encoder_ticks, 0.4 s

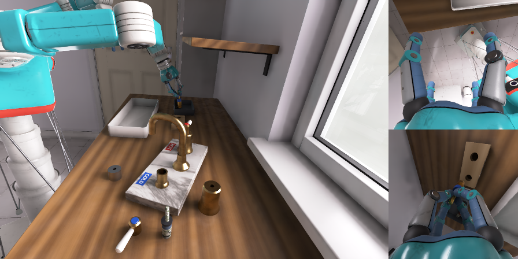R joints 91 61 -88 98 70 -77 -42, 571 -307 144, 39 -25 -88, -15 93 -33, 3, tips 0 -8 123, 10 0 123, 0 9 123, -7 0 123. L joints 108 42 -70 95 -68 98 -11, 413 74 298, 0 0 -100, 0 -100 0, 126, tips 0 73 123, 73 0 123, 0 -73 123, -73 0 123. Torso joints 403. Base. Camera 46 -966 379, 63 64 -44, 74 -67 9
3078,2746,1052,3165,2849,1168,1565,3,0,-8,123,10,0,123,0,9,123,-7,0,123,3280,2528,1253,3132,1278,3160,1919,126,0,73,123,73,0,123,0,-73,123,-73,0,123,403,0,0,2048

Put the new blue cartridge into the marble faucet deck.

3141,2883,1096,3250,2944,1105,1494,0,0,1,118,-4,0,115,0,-4,116,7,0,116,3279,2528,1252,3133,1278,3159,1919,126,0,73,123,73,0,123,0,-73,123,-73,0,123,404,0,0,2048
